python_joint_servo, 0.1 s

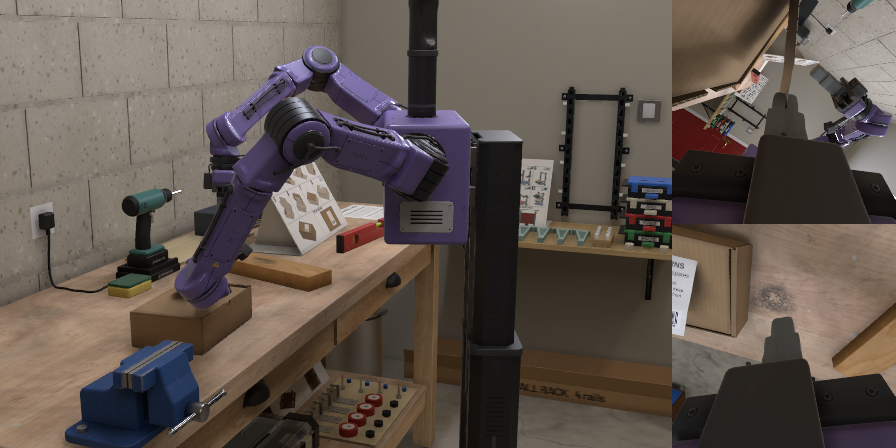R joints 131 19 48 99 -32 -65 67, 497 -49 1067, 5 13 -99, 11 -99 -13, 0. L joints 122 40 7 99 73 -81 -12, 473 178 1018, 7 -98 -17, 44 -12 89, 0. Torso joints 823. Base. Camera 140 1843 1487, 5 -98 -22, -100 -5 0
right.servo_j([2.278, 0.331, 0.836, 1.729, -0.553, -1.141, 1.161])
right.gripper.move(0.000)
left.servo_j([2.124, 0.698, 0.124, 1.729, 1.268, -1.409, -0.205])
left.gripper.move(0.000)
torso.move(0.823)
base.move(0.000, 0.000, 0.000)

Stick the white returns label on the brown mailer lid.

right.servo_j([2.132, 0.190, 0.920, 1.535, -0.580, -1.052, 1.080])
left.servo_j([2.121, 0.654, 0.111, 1.710, 1.264, -1.398, -0.080])
